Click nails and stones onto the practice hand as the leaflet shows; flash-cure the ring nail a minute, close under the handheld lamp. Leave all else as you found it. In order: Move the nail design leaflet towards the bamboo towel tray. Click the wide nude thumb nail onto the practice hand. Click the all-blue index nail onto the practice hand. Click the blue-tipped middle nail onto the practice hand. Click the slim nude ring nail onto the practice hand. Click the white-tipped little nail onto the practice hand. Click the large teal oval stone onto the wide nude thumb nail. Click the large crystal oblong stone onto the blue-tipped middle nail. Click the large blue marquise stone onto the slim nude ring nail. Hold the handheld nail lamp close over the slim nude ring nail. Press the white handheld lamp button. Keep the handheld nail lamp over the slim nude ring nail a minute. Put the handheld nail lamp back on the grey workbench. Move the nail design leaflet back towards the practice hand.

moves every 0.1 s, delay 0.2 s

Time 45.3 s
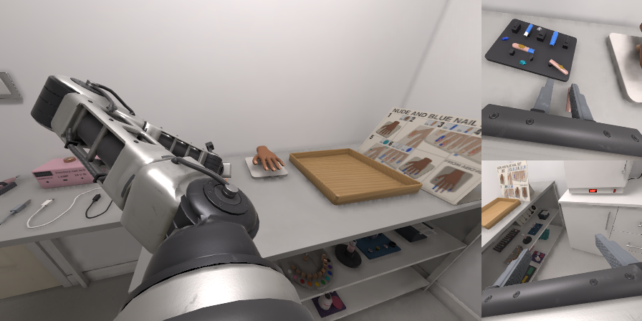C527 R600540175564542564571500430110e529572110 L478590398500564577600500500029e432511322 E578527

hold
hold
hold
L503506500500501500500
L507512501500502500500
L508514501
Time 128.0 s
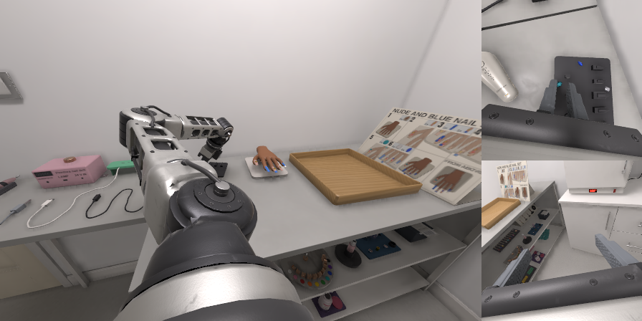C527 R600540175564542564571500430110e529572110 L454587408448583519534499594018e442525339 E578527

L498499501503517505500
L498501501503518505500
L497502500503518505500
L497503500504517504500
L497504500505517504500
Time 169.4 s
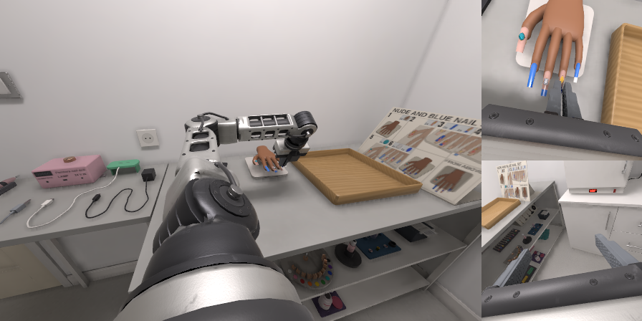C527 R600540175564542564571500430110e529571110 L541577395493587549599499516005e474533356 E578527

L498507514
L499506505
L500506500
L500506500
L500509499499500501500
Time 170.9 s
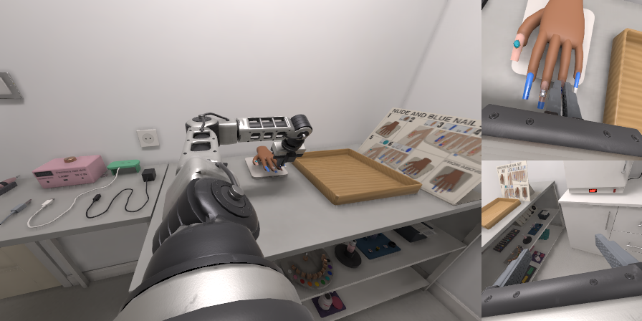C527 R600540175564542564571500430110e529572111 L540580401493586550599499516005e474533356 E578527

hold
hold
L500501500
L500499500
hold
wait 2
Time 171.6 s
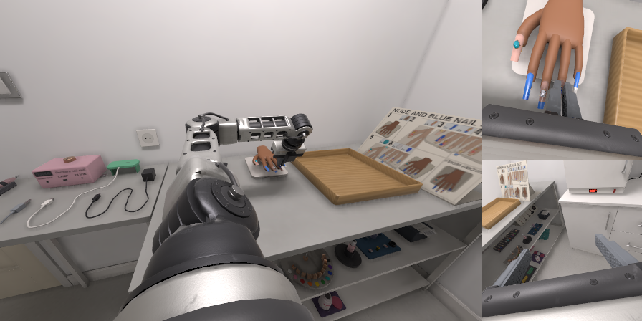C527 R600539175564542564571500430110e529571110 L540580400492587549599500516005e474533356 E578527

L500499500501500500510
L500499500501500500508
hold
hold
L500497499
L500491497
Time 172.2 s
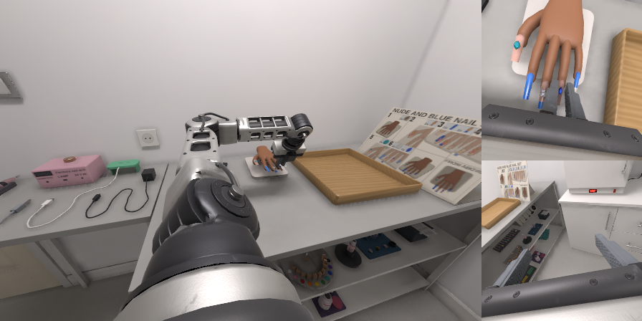C527 R600540175564542564571500430110e529571110 L540580400492586550599500516013e474533356 E578527

L503487495500504500540
L508488492502511500540
L511490491503517500540
L511490491503519500525
L511490491503519500500
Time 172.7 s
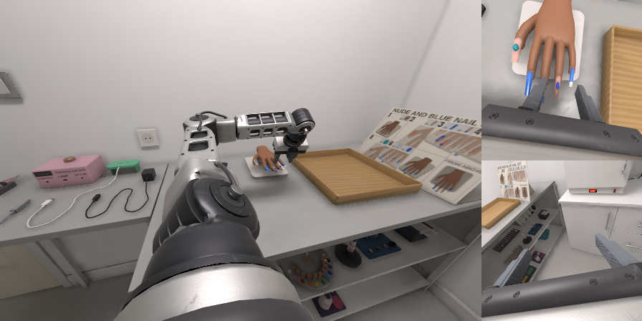C527 R600540175564542564571500430110e529571110 L543574397500585553600499501058e472532356 E578527

L512491491504519500500
L512493490504518499500
L512495490503518499500
L513496489502519499500e491498497
L513496489503519498500
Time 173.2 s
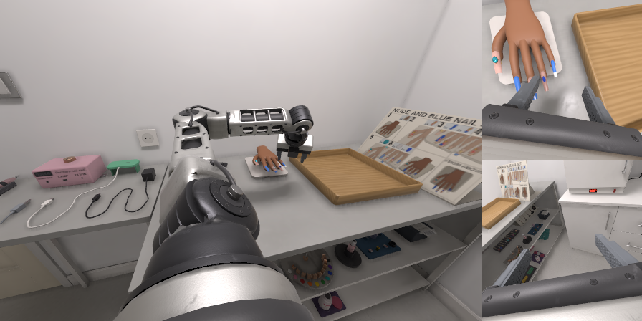C527 R600540175564542564571500430110e529571110 L549570392520581555594500466074e467528354 E578527

L513497489503518498500
L513498488503518498500
L514498488502519498500
L513498488502519498500
L513498488502519497500
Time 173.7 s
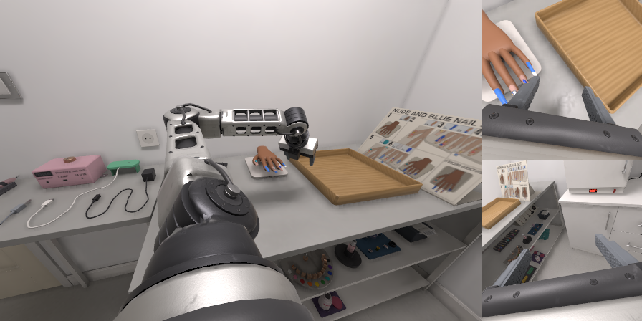C527 R600540175564542564571500430110e529572110 L557569386541578548576500436074e462527352 E578527

L513498488502519497500
L513497489502518497500
L513498488502518497500
L513498488501519497500
L512498488501519497500
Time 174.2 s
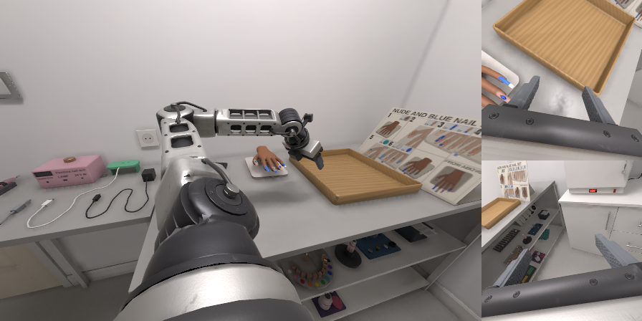C527 R600540175564542564571500430110e529572110 L564567379559573534549500413074e460526351 E578527

L512498488501518497500
L513498488501518497500
L513497488501519496500
L512498488501519496500
L512498488500519497500
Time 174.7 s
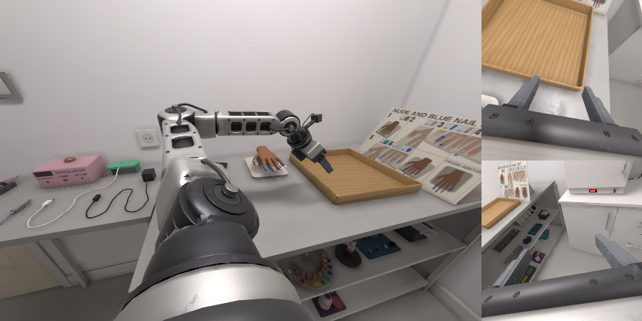C527 R600540175564542564571500430110e529572110 L571566373572569512516500401074e461527351 E578527

L512498488500519497500
L512498488500519497500
L512498487500519497500
L512498488499519496500
L512498488499519496500
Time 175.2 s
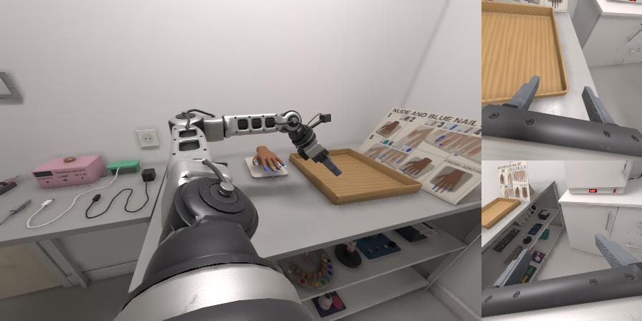C527 R600540175564542564571500430110e529572110 L577565366575564485481500402074e467532354 E578527

L512498488499519497500
L512498488499518497500
L511498488499518497500
L511497489499519497500
L509498491499515498500
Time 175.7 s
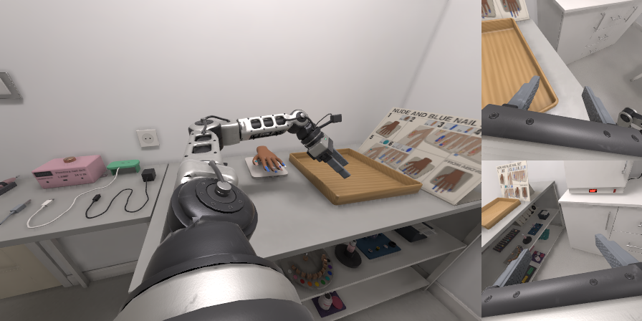C527 R600540175564542564571500430110e529572110 L584564359569559458448500415074e478537357 E578527

hold
hold
hold
hold
B504500500
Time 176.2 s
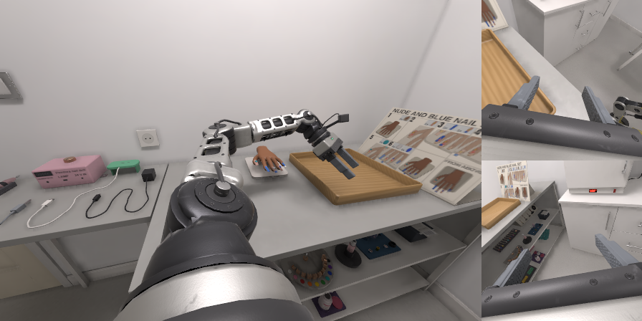C527 R600540175564542564571500430110e529572110 L586563357564558449437500422074e485539358 E578527

B514500500
B529500500
B543500500
B553500501
B558500501
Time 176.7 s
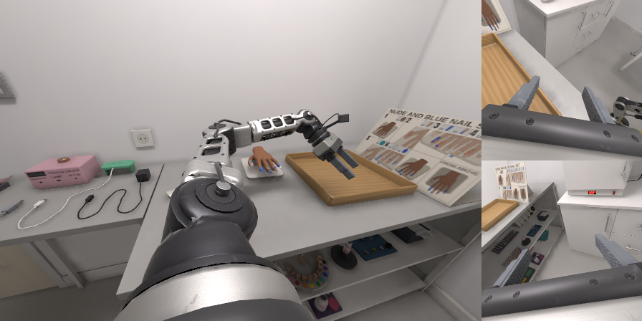C527 R600540175564542564571500430110e529572110 L586563357564558449437500422074e485539358 E578527

B558500500
B553500500
B544500500
B532500501
B517500500
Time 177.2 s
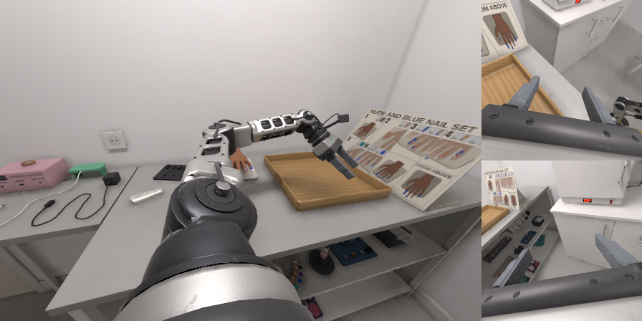C527 R600540175564543564571500430110e528572110 L586563357564558449437500422074e484539358 E578527

B504500502
B498500507
B498500515
B500500524
B501500532
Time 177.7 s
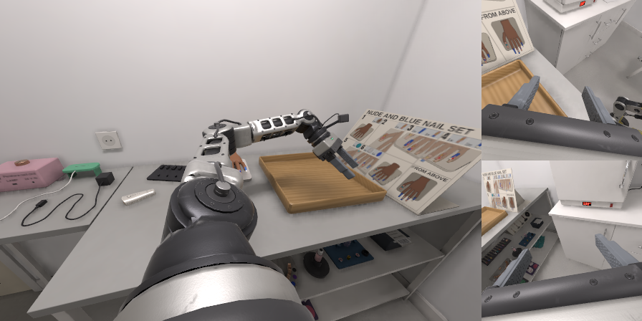C527 R600540175564542564571500430110e529572110 L586563357564558449437500422074e485539358 E578527

R500500501 L499500501 B501500539
B501500546
B500500553
B500500559
R500500500 B500500564
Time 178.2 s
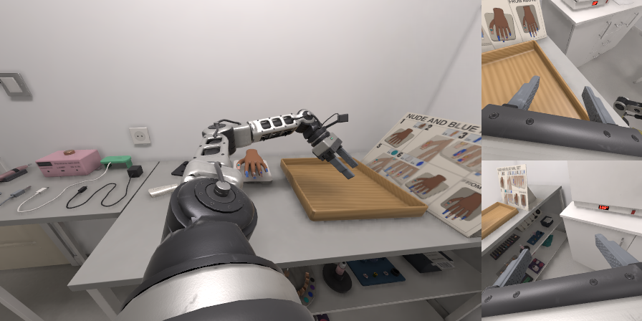C527 R600540175564542564571500430110e529572110 L586563357564558449437500422074e484539358 E578527

B500500569
L499500500 B500500573
R500500501 B500500577
B500500580
B500500581
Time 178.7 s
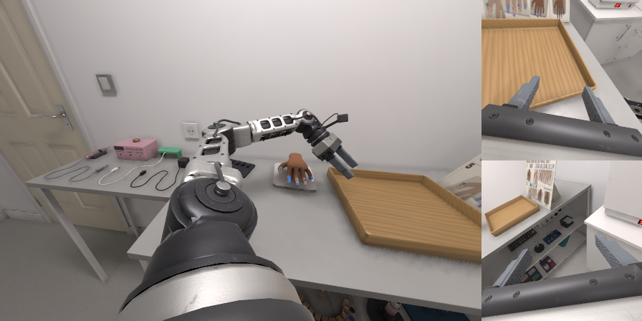C527 R600540175564542564571500430110e529571110 L585563357564558449437500422074e484539358 E578527

B500500582
B500500583
B500500582
B500500580
B500500578
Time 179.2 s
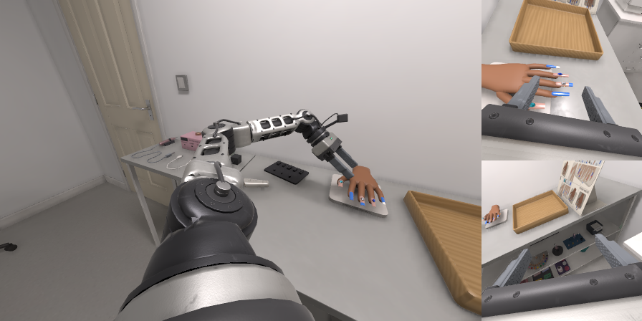C527 R600540176564542564571500430110e529571110 L585563357564558449437500422074e484539358 E578527

B500500576
B500500572
B500500567
L501500500 B500500562
B500500556
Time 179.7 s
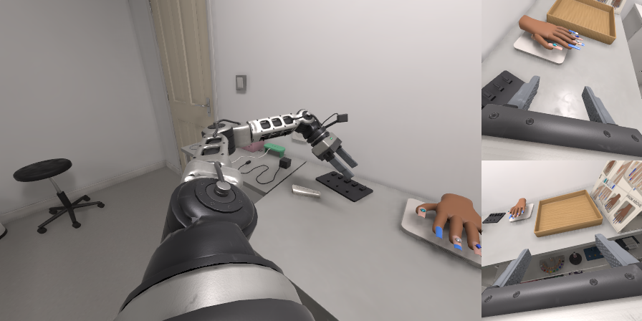C527 R600540176564542564571500430110e529571110 L585563357564558449437500422074e484539358 E578527

R500500499 B500500550
B500500543
B500500536
L501500499 B500500529
R499500499 B500500521
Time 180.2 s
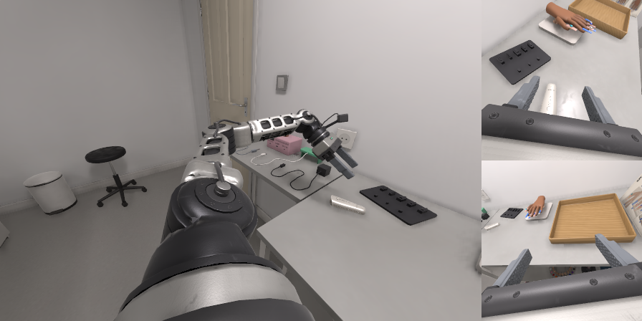C527 R600540175564542564571500430110e529571110 L586563357564558449437500422074e484539358 E578527

B500500512
L501500499
hold
hold
hold
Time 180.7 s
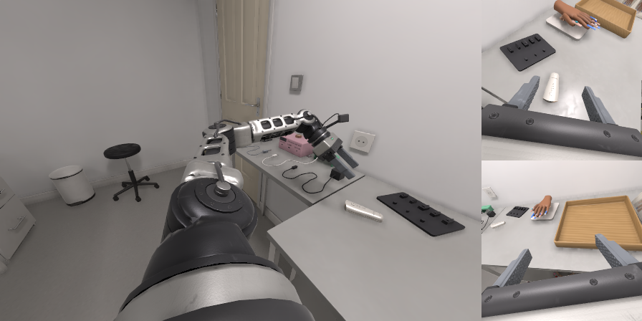C527 R600540175564542564571500430110e529572110 L586563357564558449437500422074e485539358 E578527

hold
E491501
E467505
E434510
E402515
E378518
E368519
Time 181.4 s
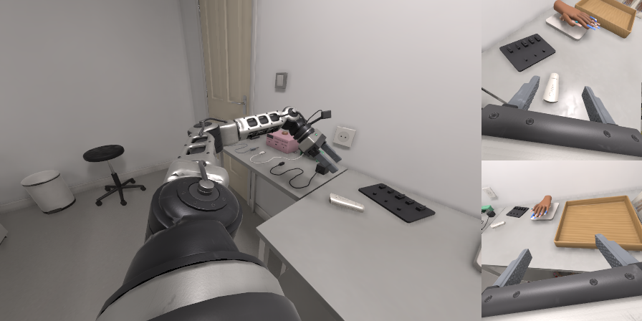C529 R608539193552542574582500443110e548571117 L563563370571558460451500413074e463538354 E568528

E374518
E394516
E427511
hold
hold
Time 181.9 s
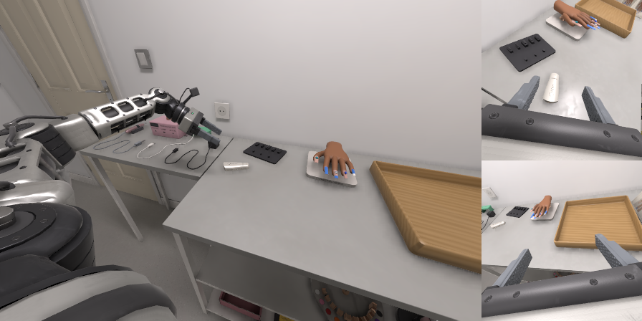C534 R607537266497542591600500504110e606569170 L465561380581558512514500401074e395536307 E531534

hold
hold
hold
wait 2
L502514502
L504529504500499500500
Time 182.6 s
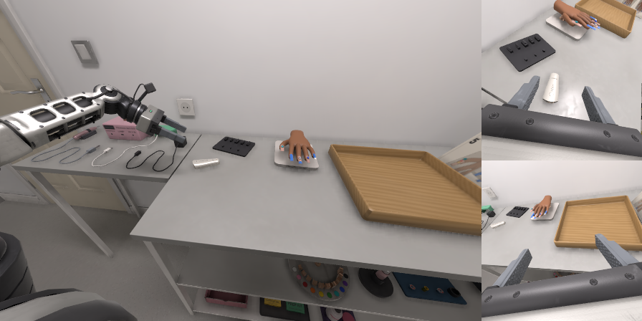C535 R603537276488542590599500513110e611569180 L451560377580558519523500403074e388536297 E526535

L505535506
L506534505500499500500
L506534505
L504532505500498500500
L502519503
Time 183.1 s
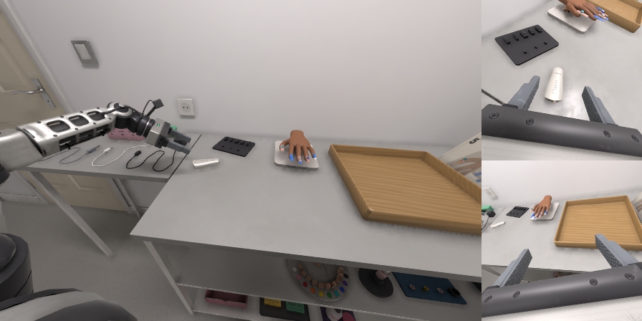C535 R603537276488542590599500513110e611569180 L454576379579558520524500403074e390539299 E526535

L500506501
L500500500
hold
L501501500
L505509502
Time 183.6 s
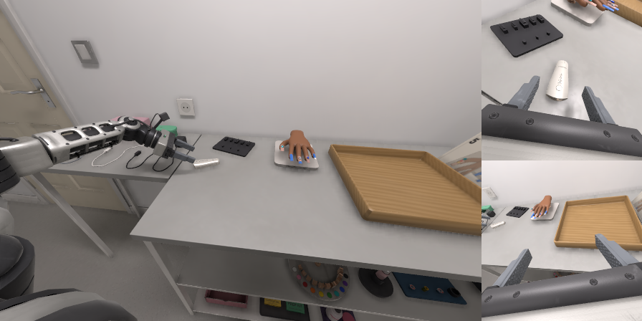C535 R603537276488542590599500513110e611569180 L455583380579557521526500403074e391541300 E526535

L510518503
L509520502
L504516501
L501514500
L500513500
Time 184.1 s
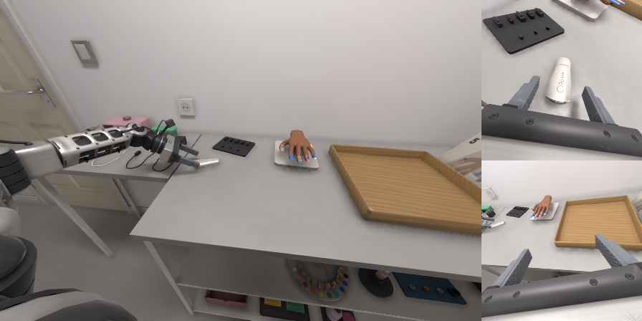C535 R603537276488542590599500513110e611569180 L458590381579557521526500403074e393543302 E526535

L499508500
hold
L500500500
L500500500500501500460
L500500500500501500460
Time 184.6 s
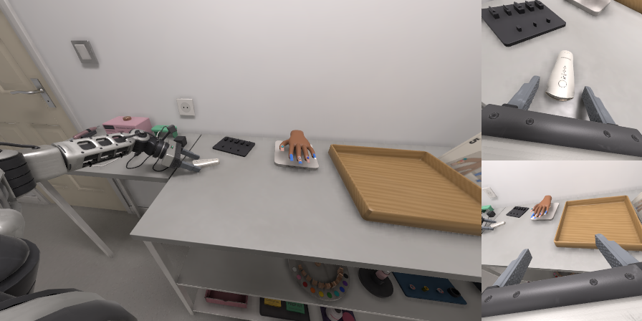C535 R603537276488542590599500513110e611569180 L458594381579557521526500403074e393544303 E526535

L501499500500500500460
L501499500500500500490
L500500500500500500490
L500500500500500500490
L500500500
hold
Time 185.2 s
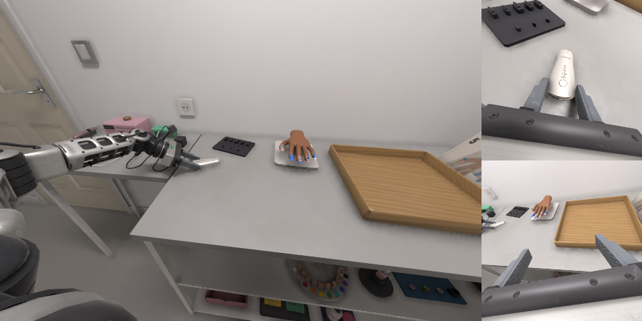C535 R603537276488542590599500513110e611569180 L458594381579558521525500403047e393545303 E526535

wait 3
L500478500500502500500
L501456500500504500500
L501448499500505500500
L506452499500506500500
L522466498500506500500
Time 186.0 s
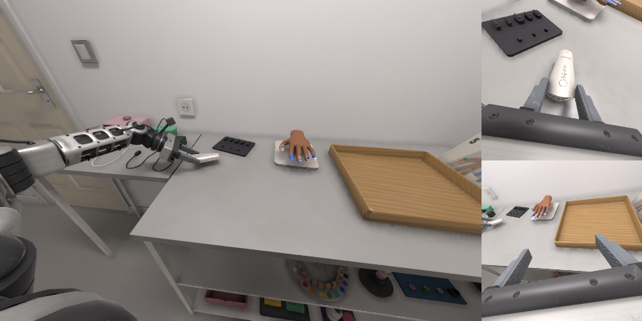C535 R603537276488542590599500513110e611569180 L458582381580558518522500402047e393542303 E526535

L539481496500506500500
L549493495500506499500e516500517
R499501503500499500460 L551498494500506499500e518501517
R493504521499495500460 L551499494500505500500
R487508537498492499460 L548500494500505500500
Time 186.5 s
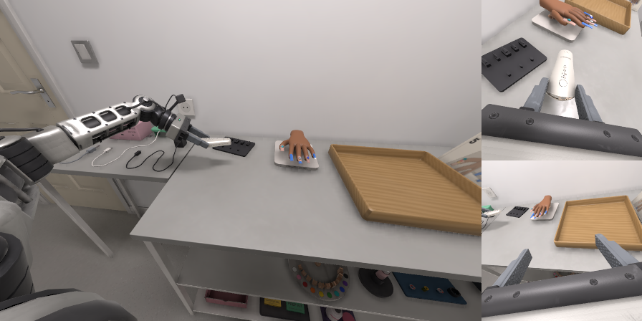C535 R603537276488542590599500513105e611569180 L475569379581558508510500401047e400541311 E526535

R488508532498493499460 L536501496
R493505520499496500460 L522500497500502499500
R495503514500497500470 L515499498
R494503514500496500500 L514499499501502500500
R494503514500496500500 L515500498500502500500
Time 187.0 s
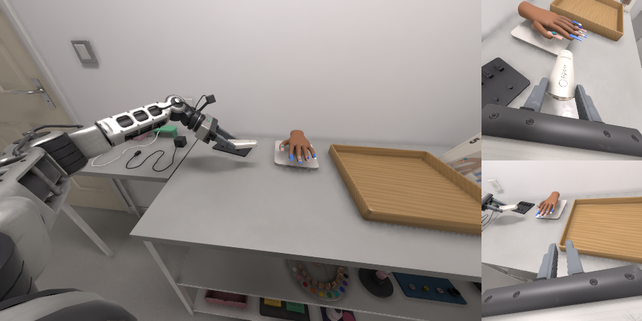C535 R599540290479545587597500523000e618553182 L495569377582557503504500400047e409543317 E526535

R495503514500497500500e506472502 L514500498500502500500
R496503514500498500500e505483510 L516500498
R496503517499497500500e506510523 L519500498500502500500
R494504521499495500500 L522499497
R492506523499495499500 L523501498500502500500
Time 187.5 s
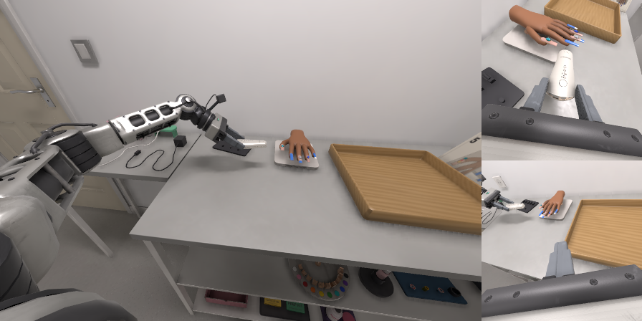C535 R596542298475546585596500529000e621545187 L503569376582558500500500400047e414544320 E526535

R491506523499495499500 L524500497500503500500
R489507530498493500500 L532500496500504500500
R486509540498491500500 L543500495500504500500
R484511547498490499500 L550500495500505500500
R483511547498490498500 L551499494500505500500
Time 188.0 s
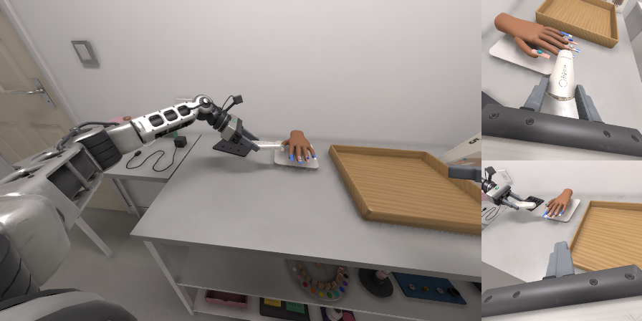C535 R591546312465548580592500540000e621558212 L519569374582558495494500400047e426545326 E526535

R483511547498490498500 L551500493500505499500
R484511547498490498500 L550501494501505499500
R484511547498490499500 L550501494501505500500
R484511546499490499500 L549501494500505500500
R481513544499490499500 L533501496500503500500
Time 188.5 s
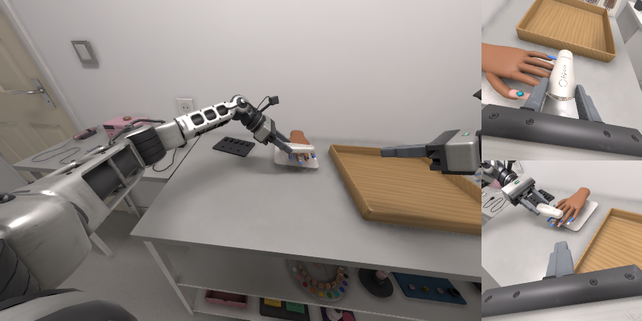C535 R581552338451553569582500558000e612559241 L546569371581557487484500401047e452544330 E526535

R477516541498490498500 L513500499
R472519537498490498500
R469521532499491498500
R479515520500494499500
R493506508
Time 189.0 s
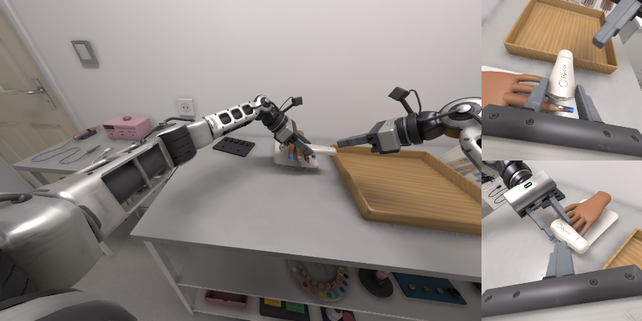C535 R568560360440557556568500573000e596553264 L558570370580558484481500402047e462544329 E526535

R501501501
hold
hold
hold
R501500500
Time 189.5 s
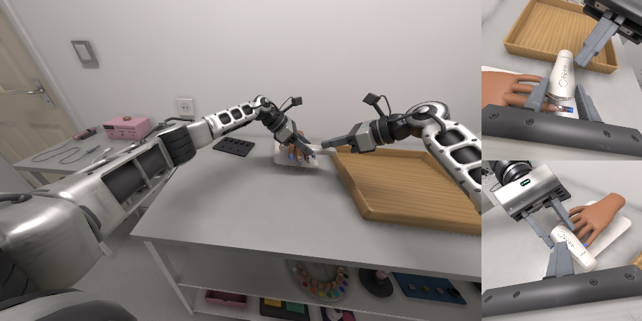C535 R564563364438557554565499576000e594553265 L558570370580558484481500402047e461544329 E526535

R502500500
hold
hold
hold
R492503507 L500506500
R484506514 L500511500
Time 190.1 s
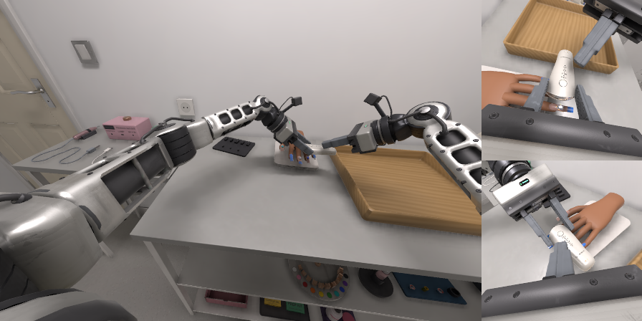C535 R564563364438557554566499576000e594553265 L558570370580558484481500402047e461544329 E526535

R481508516 L500509500
R484508514 L500502500
R490510508
R497511503
R500508500
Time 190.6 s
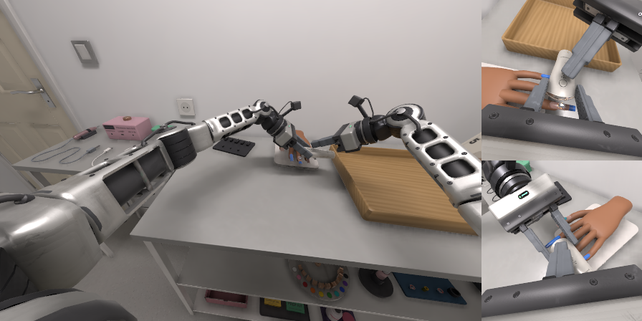C535 R557567370438557554565500576000e587551271 L558573370580558484481500402047e461545329 E526535

R501503499499500500500
R503497497
R507491494
R514490488
R518491484
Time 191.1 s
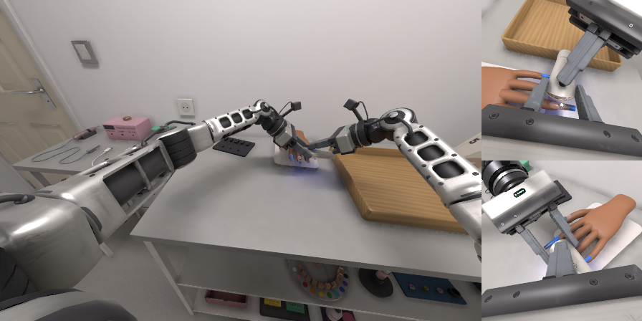C535 R558567370438558554566500576000e588552270 L558573370580558484481500402047e462545329 E526535

R512496488
hold
hold
hold
hold
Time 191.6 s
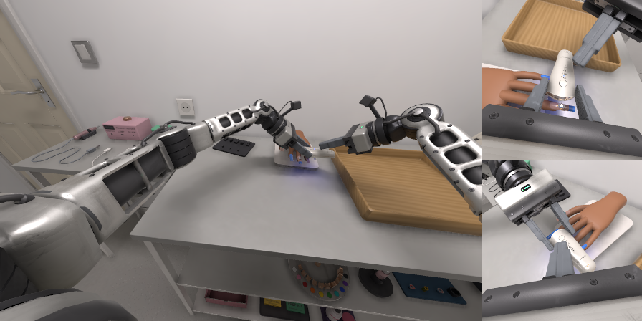C535 R563565365438558554566500575000e593553266 L558573370580558484481500402047e461545329 E526535

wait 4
R493501506
R486503512
R484505513
R487507511
R493508507
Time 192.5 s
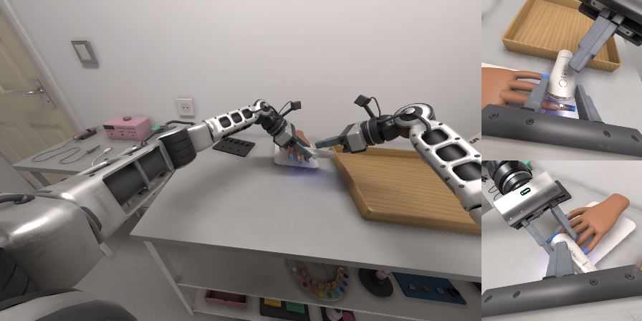C535 R559565368438558553565500576000e589551270 L558573370580558484481500402047e461545329 E526535

R498509503
R500507500
R501503499
R504497496
R507491493
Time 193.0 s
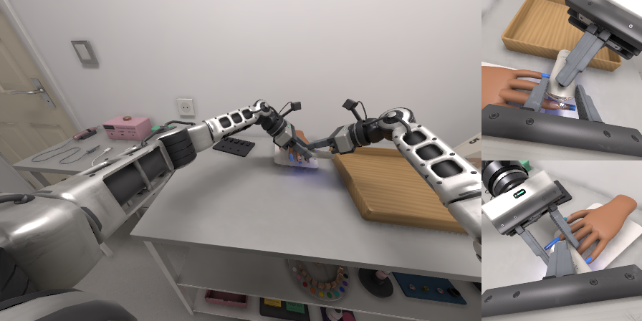C535 R556568371438557554565500576000e587552271 L558573370580558484481500402047e462545329 E526535

R513490488
R518492485
R513496489
hold
hold
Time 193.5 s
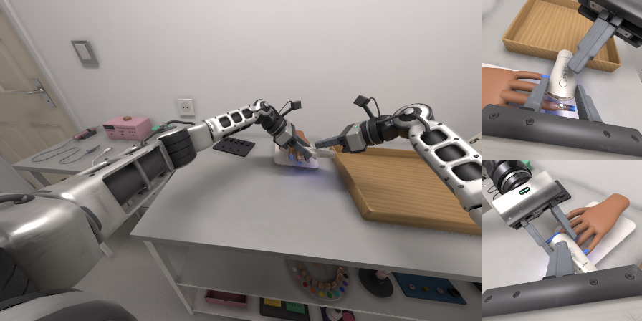C535 R563565366438558554566500575000e593553266 L558573370580558484481500402047e461545329 E526535

R500500500
R503499497500500500540
R515492486500500500540
R527482476500500500540e520502483
R528469476500500500540
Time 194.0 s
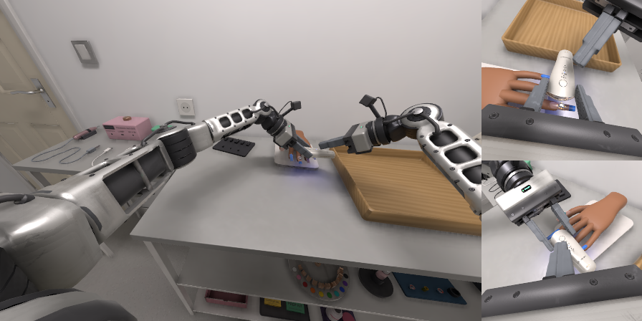C535 R564564364438558553565500576022e596553264 L558573370580558484481500402047e461545329 E526535

R521459481500500500540
R517454482500500500534
R516458478500502501500
R517472468501507502500
R517487458502511502500
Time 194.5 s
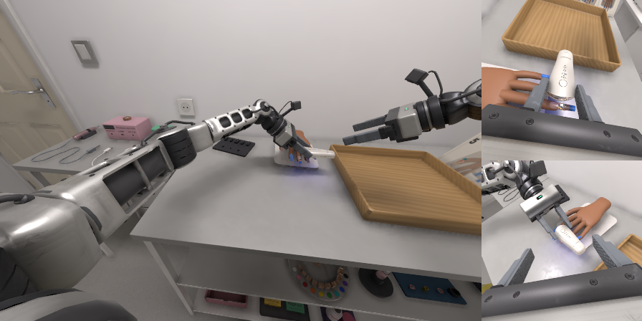C535 R577544352439557554566500575110e605546258 L558573370580558484481500402047e461545329 E526535

R517496453503513502500
R516498452503513502500
R516499452502513502500
R516500451502513503500e515510444
R516500451503512502500e512504439
